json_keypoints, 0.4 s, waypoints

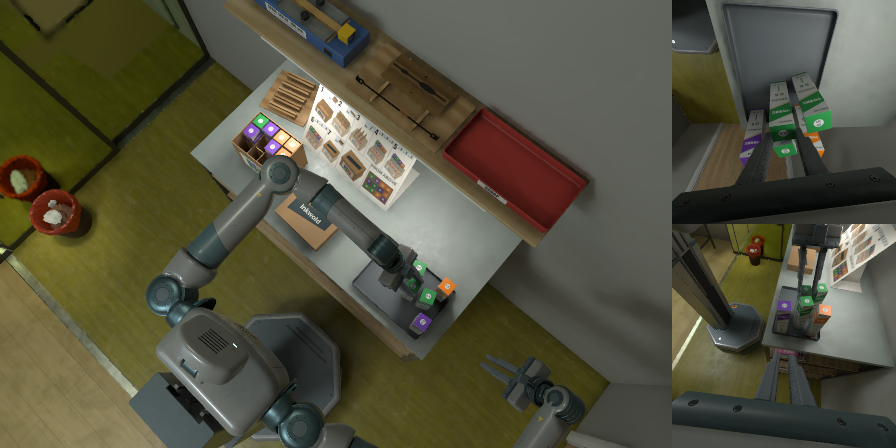R 524 -508 263, -2 57 -82, 100 4 0, 16. L 567 -219 175, 9 -49 -86, 98 18 0, 41. Base. Camera 275 -261 1723, 17 22 -96, 68 -74 -5
{"right": {"points": [527.0, -577.2, 360.9, 506.5, -509.1, 262.6, 542.3, -507.7, 262.7]}, "left": {"points": [556.2, -159.8, 278.7, 597.2, -213.6, 174.9, 537.0, -224.6, 174.9]}, "base": [0.0, 0.0, 0.000]}

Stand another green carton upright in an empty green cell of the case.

{"right": {"points": [527.2, -577.0, 360.8, 506.7, -508.9, 262.5, 542.5, -507.5, 262.6]}, "left": {"points": [556.4, -158.7, 291.3, 595.7, -213.1, 187.7, 538.8, -223.5, 187.7]}, "base": [0.1, 0.2, 0.000]}
